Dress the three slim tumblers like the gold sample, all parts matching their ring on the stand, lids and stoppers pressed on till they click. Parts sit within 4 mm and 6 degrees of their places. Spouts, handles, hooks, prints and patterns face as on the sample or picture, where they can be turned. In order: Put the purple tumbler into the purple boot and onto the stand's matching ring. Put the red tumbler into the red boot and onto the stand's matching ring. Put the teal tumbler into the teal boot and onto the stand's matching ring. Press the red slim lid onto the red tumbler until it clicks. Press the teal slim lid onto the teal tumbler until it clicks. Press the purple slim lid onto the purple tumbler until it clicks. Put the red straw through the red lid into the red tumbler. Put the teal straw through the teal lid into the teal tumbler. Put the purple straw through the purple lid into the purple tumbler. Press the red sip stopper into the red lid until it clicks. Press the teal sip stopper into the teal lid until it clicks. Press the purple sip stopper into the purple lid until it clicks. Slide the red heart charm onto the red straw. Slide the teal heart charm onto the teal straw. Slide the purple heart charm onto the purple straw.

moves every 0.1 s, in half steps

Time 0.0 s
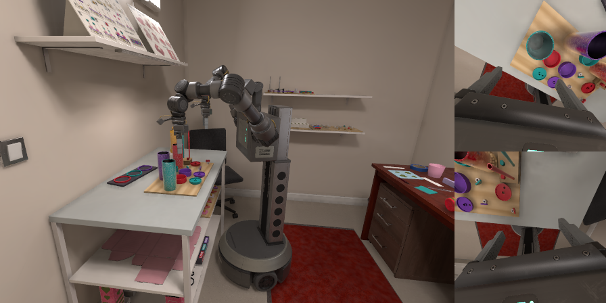C517 R464571635500600500479500598110e489482695 L444578517500600500479500598110e506505506

R503500501 L503500501
R503498501 L503498501
R503492501e497492499 L503490501e498492501
R502480499e497482499 L502480499e498482501
R502470499e497470497 L503470501e496470502
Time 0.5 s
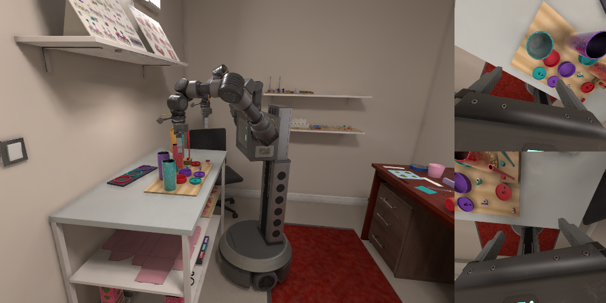C517 R464570635500600500479500598110e489480696 L443577517500600500479500598110e506503507

R503462501e497462499 L503462501e496464502
R503456501e499456498 L503454501e496456502
R503446501e502452499 L502446499e498452505
R503444501e504452500 L503444501e498450505
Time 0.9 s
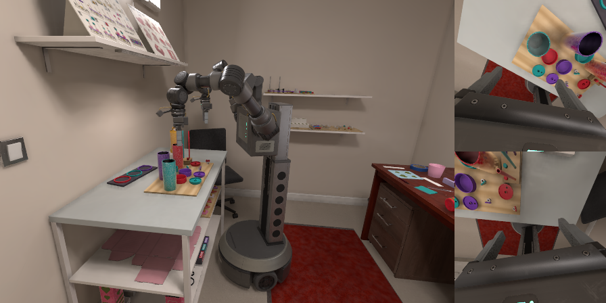C517 R464561635500600500479500598110e489472696 L444568517500600500479500598110e506495507

R503446501e502452499 L503446501e498452505
R503452501e499454498 L503452501e497452503
R503454501e497454499 L503454501e498454501
R502454499e497454499 L503454501e498454501
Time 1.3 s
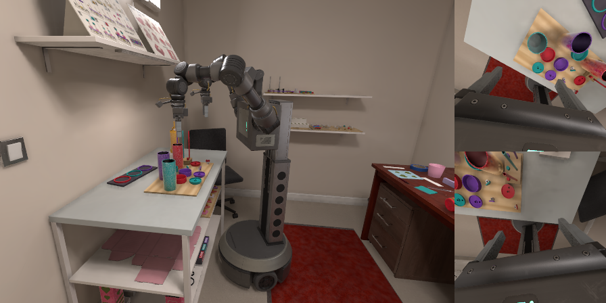C517 R464551635500600500479500598110e490462696 L444558517500600500479500598110e506485507

R502452499e497454499 L503452501e496454502
R503456501e497456497 L503454501e496456502
R503454501e499454498 L503454501e496456502
R503456501e497454499 L503456501e498456501
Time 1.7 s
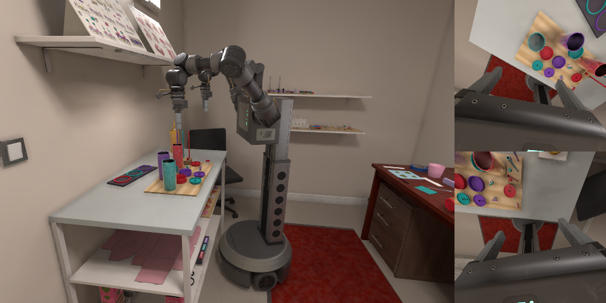C517 R464542635500600500479500598110e489453696 L444549517500600500479500598110e506476507

R503452501e499454498 L502454499e498454501
R503456501e497454499 L502454499e498454501
R503454501e497454499 L503452501e496454502
R503454501e497454499 L503452501e496454502
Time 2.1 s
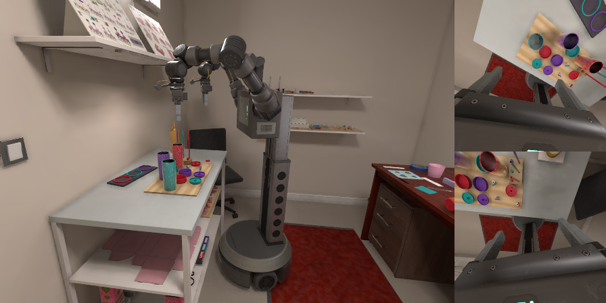C517 R464533635500600500479500598110e489444696 L444540517500600500479500598110e506467507

R503454501e497454499 L503454501e496454502
R503454501e497454497 L503454501e498454501
R502452499e499454498 L503452501e496454502
R502452499e499454498 L503452501e496454502
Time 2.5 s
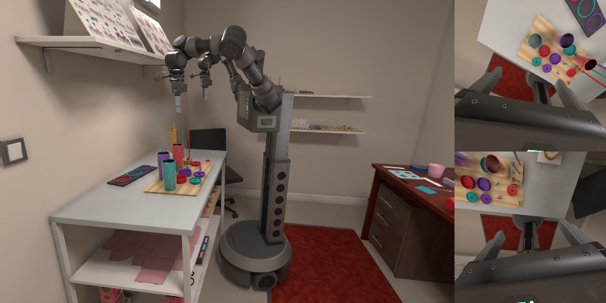C517 R464523635500600500479500598110e489435696 L443530517500600500479500598110e506458507

R503456501e497456499 L503456501e496456502
R503456501e497456499 L503456501e498456501
R503454501e499456498 L503454501e498456501
R503454501e499454498 L503454501e498456501
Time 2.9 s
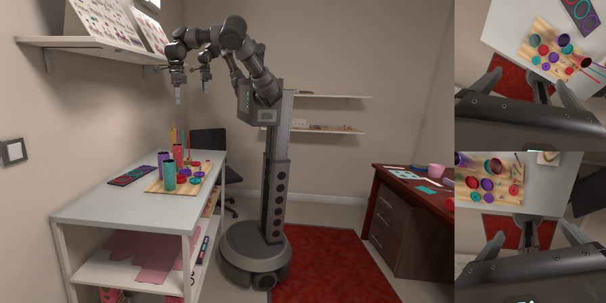C517 R464514635500600500479500598110e489426696 L443521517500600500479500598110e506449507

R503456501e497454499 L503454501e496456502
R503458501e495456498 L503458501e496456500
R503464501e492456497 L503464501e497458497
R503472501e492464497 L503474501e497468497
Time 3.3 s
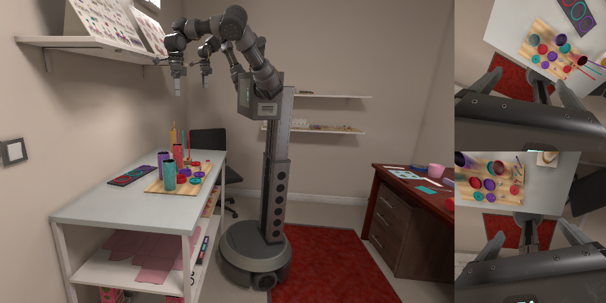C517 R464506635500600500479500598110e489417696 L444513518500600500479500598110e506440507

R503484501e494480496 L502484499e497480497
L502492499
hold
R502498499
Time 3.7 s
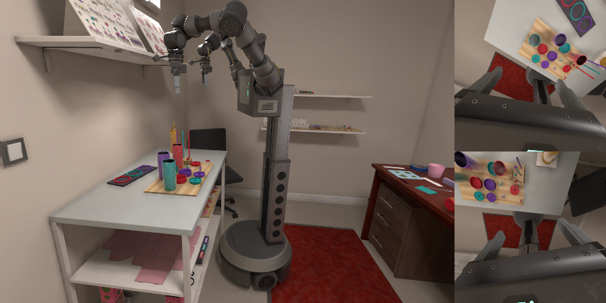C517 R464504635500600500479500598110e488414695 L443511517500600500479500598110e506437506

hold
hold
hold
B500500502
B500500508
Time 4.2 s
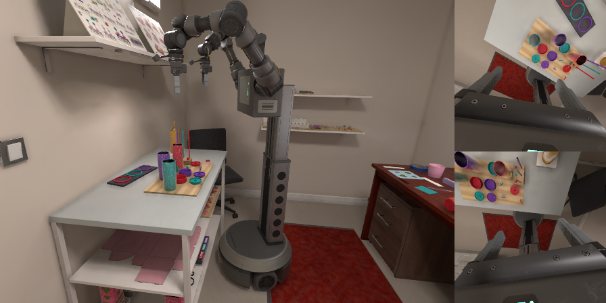C517 R464504635500600500479500598110e488414695 L444511517500600500479500598110e506437506

B500500517
B500500526
L506500498 B500500535
B500500543
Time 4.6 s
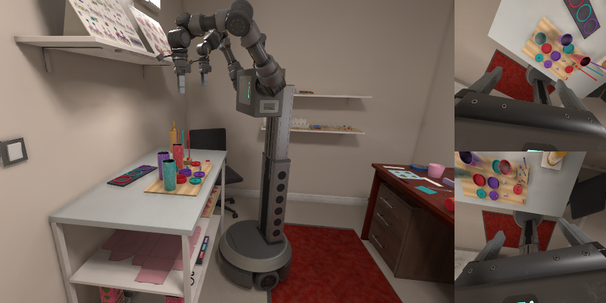C517 R463504628500600500472500596110e484414690 L451511510500600499472501596110e514437503

L507500497 B500500550
R506500498 L506498498 B500500556
B500500562
B500500569
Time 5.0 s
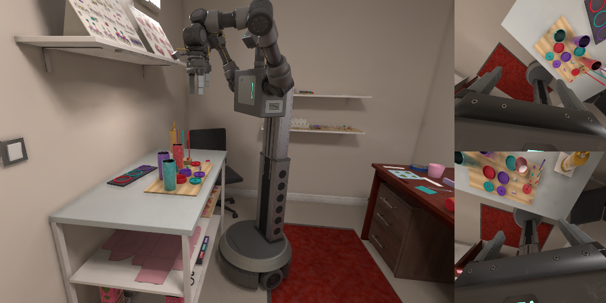C517 R464504613500600500457500590110e474414677 L471511494500600500458500591110e534437497

L504500498 B500500574
R504498498 B500500577
B500500580
R504498500 L505500502 B500500585
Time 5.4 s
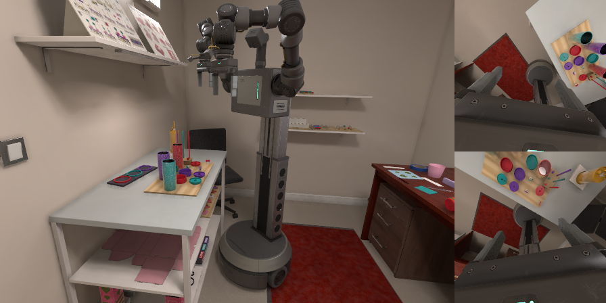C517 R469504592500600500438500579110e465414657 L502511477500600500439500579110e563437495

B500500587
B500500586
B500500587
B500500586
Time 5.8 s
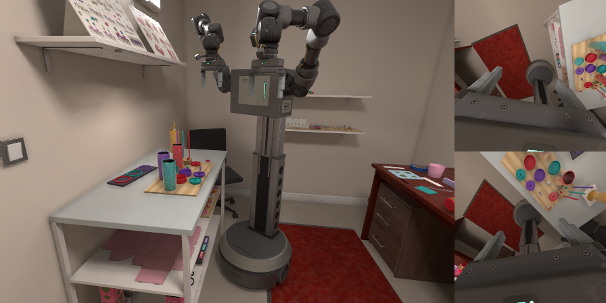C517 R480504570500600500421500561110e460414632 L541511467500600500421500561110e596437499

B500500584
B500500581
B500500578
B500500574
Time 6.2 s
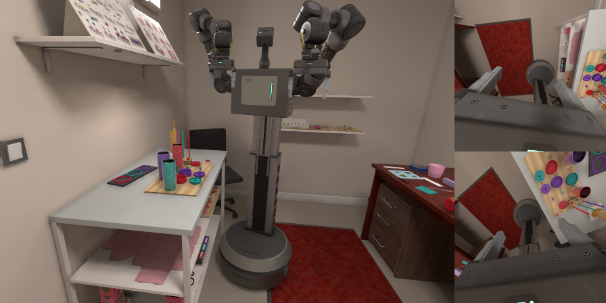C517 R496504552500600500409500541110e461414608 L578511467500600500409500541110e624437511

B500500570
B500500564
B500500557
B500500550
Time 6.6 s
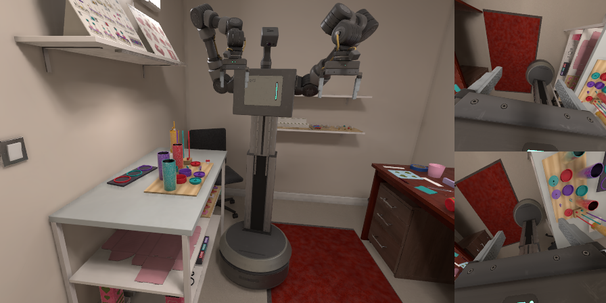C517 R510504542500600500403500523110e466414590 L607511474500600500403500523110e644437525

B500500542
L504502498 B500500535
R504500498 L503502497 B500500527
R503500501 B500500518
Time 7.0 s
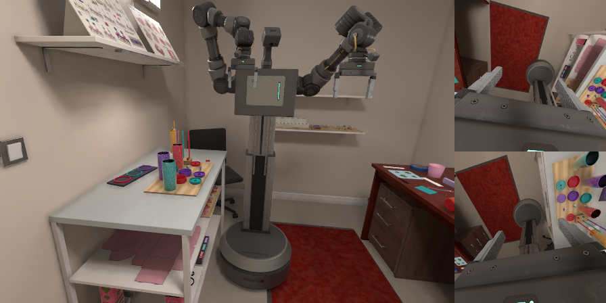C517 R519504537500600500401500512110e471414580 L623511479500600500401500513110e654438534

B500500509
R497500503 B502500503
L497500499 B507500500
B514500500
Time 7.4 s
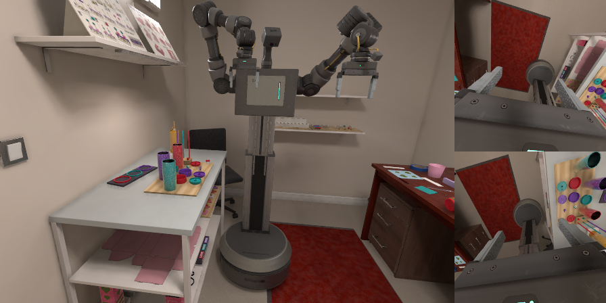C517 R520504537500600499401500511110e471414577 L625510480500600499401500511110e656438535

B522500500
B529500500
B536500499
B542500499
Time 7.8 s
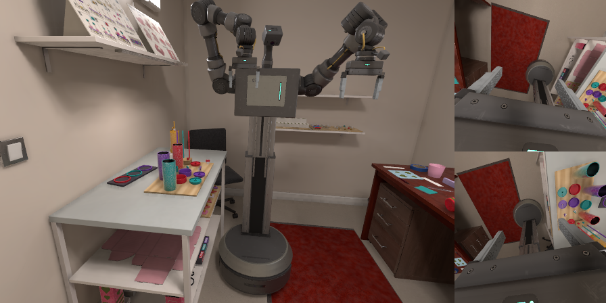C517 R519504525500600499401500511110e470414566 L624511468500600500401500511110e654438524

B548500500
B553500500
B558500500
B562500500
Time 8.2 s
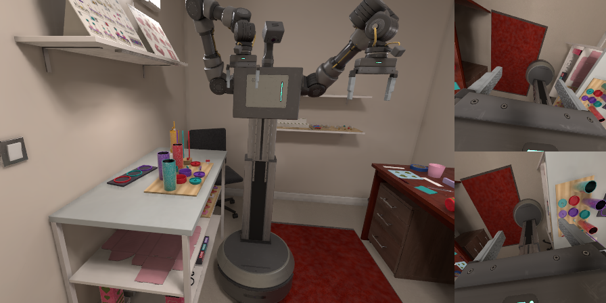C517 R516504504500600499401500511110e468414545 L621511447500600500401501511110e652438502

B567500500
B570500500
B572500500
B574500500
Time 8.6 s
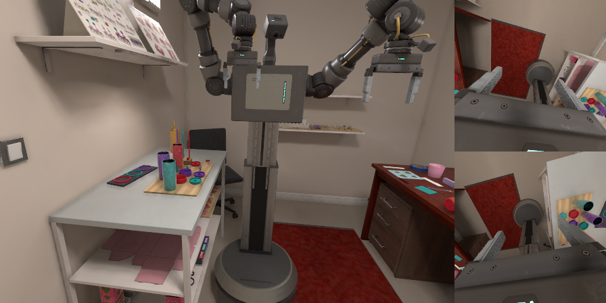C517 R513504475500600500401500511110e465414517 L618511418500600500401500511110e649438474

B576500500
B576500500
B575500500
B574500500
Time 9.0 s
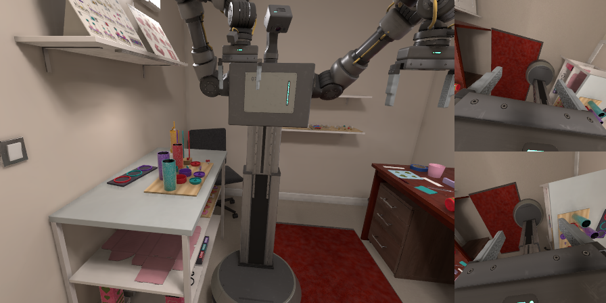C517 R510504443500600500401500511110e461414485 L615511387500600500401500511110e645438442

B571500500
B569500500
B566500500
B562500500
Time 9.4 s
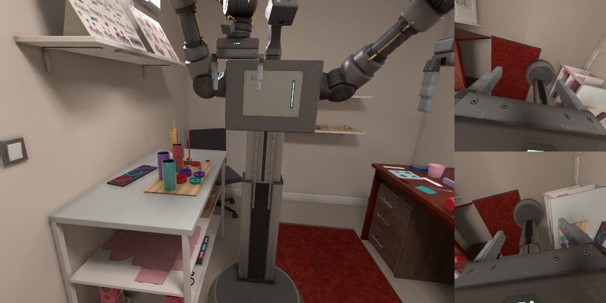C517 R507504415500600500401500511110e458414457 L612511358500600500401500511110e642438414

B558500500
B553500500
B547500500
B541500500
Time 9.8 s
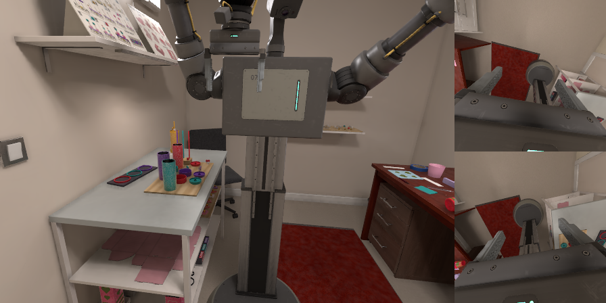C517 R504504392500600500401500511110e456414434 L609511335500600500401500511110e640438391

B533500500
B527500500
B521500500
B513500500
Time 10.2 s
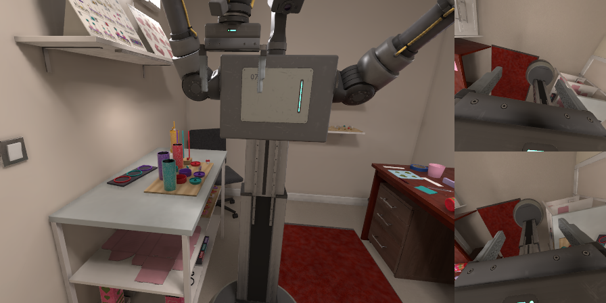C517 R503504380500600500401500511110e455414422 L608511324500600500401500511110e639438379

B506500500
B501500497
B500500490
B499500480
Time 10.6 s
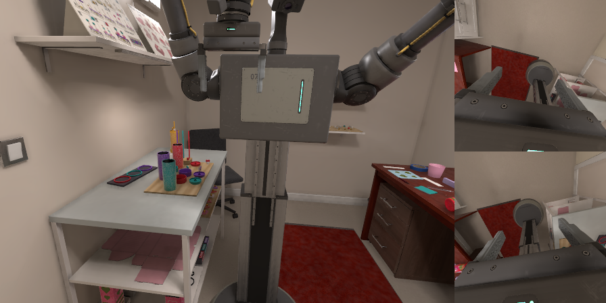C517 R502504379500600500401500512110e454414422 L607511322500600500401500512110e638438377

B500500471
L497502497 B500500464
R497502497 B500500456
L499502498 B500500448
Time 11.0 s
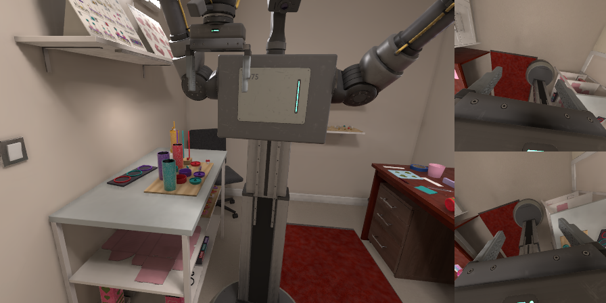C517 R494504384500600500402500521110e450414431 L592511316500600500402500522110e628438368

B500500442
B500500436
L500498504 B500500430
B500500425
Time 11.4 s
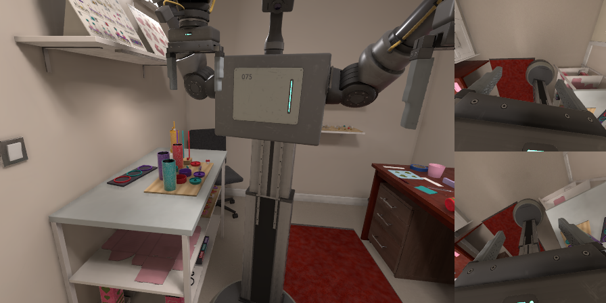C517 R479504394500600500408500539110e444414449 L563511310500600500408500539110e608438354

R500500504 B500500422
L498498505 B500500418
B500500416
B500500414
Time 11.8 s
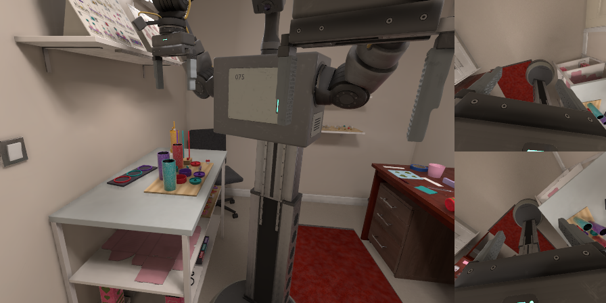C517 R464504411500600500420500559110e442414473 L525511309500600500420500560110e580437343

B500500414
B500500413
B500500415
B500500416
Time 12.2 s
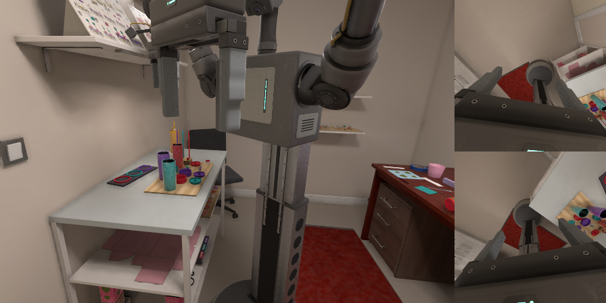C517 R452504433500600500437500577110e447414498 L487511319500600500437500578110e548437337

B500500419
B500500422
B500500428
B500500432
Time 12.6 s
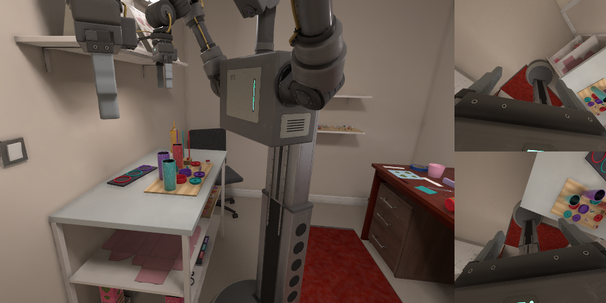C517 R447504454500600500456500590110e456414519 L455511336500600500456501590110e518437340

B500500438
L506500498 B500500444
R504500498 B500500452
R504500498 L506500498 B500500459
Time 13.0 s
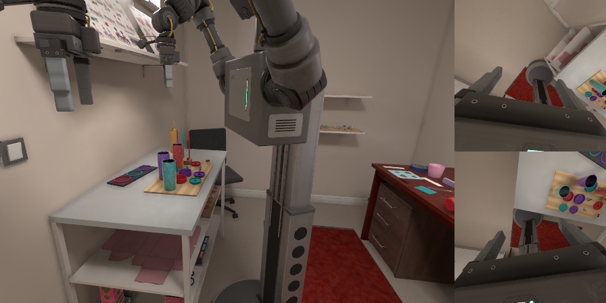C517 R446504470500600500471500596110e466414532 L435511351500600500471500596110e498437345

B500500467
B500500476
B500500484
R503500497 L505500496 B500500492
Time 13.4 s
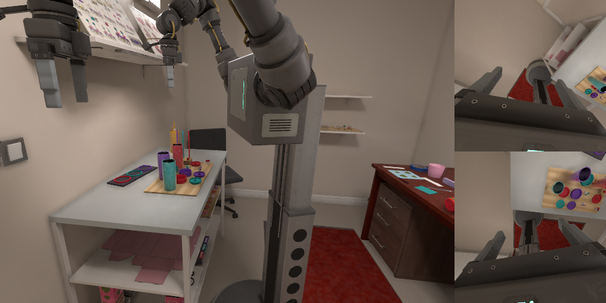C517 R447504478500600500479500598110e471414538 L426511360500600499479501598110e489437349

hold
hold
hold
hold
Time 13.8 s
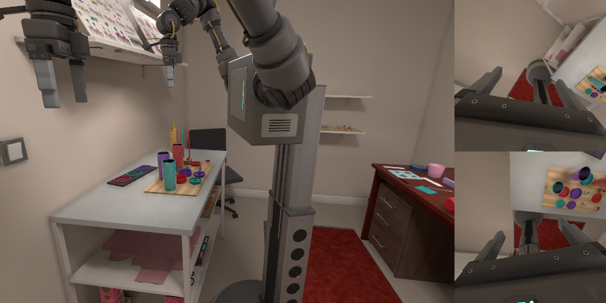C517 R447504477500600500479500598110e472414538 L426511360500600500479500598110e488437349

hold
hold
hold
hold
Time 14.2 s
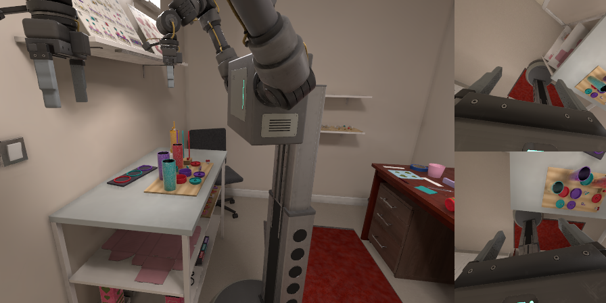C517 R447504477500600500479500598110e472414538 L426511360500600500479500598110e489437349

R497510508501504502474e481510508
R488524518499506503500e462522518
R474542532500512504500e442536528
R462556544499516507500e442540532
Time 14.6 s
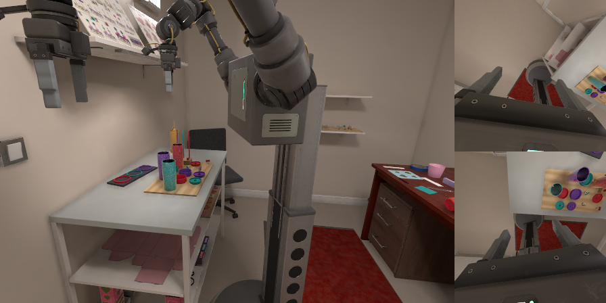C517 R443509481498600500485500599084e465418541 L426511360500600500479500598110e489437349

R453572558499520509500e443544534
R446586568498524512500e434558544
R446592574499528513500e433566547
R446598580501528513500e435572548
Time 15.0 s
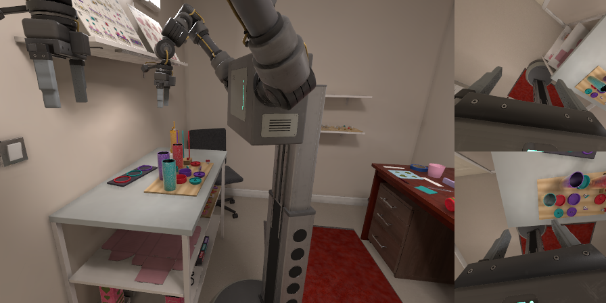C517 R432526494490600500501500600084e453428550 L426511360500600500479500598110e489437349

R447598587502530514500e437582552
R449600588502530514500e436596559
R454600588502530514500e443602560
R459598590503528514500
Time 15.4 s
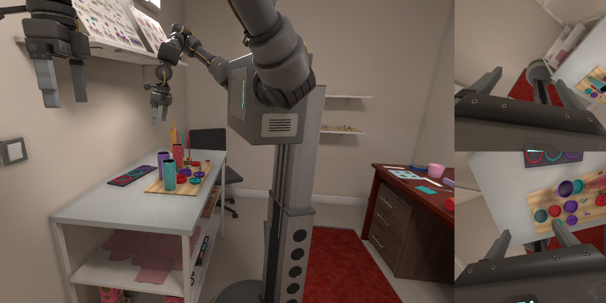C517 R422546511482598503521500598084e441446561 L426511360500600500479500598110e489437349

R463598593505528513500
R467598594505528513500e475596556
R471598594505530513500e482602561
R475596597505530513500e491596558
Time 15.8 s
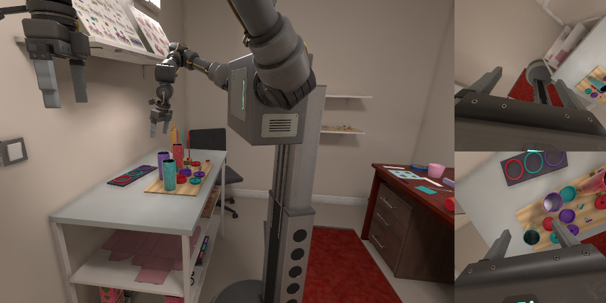C517 R415565529476596511539500592084e436464572 L426511360500600500479500598110e489437349

R477594598505528513500e501582549
R482590594505526513500e507582549
R489576578505522511500e511582547
R493558563505518507500
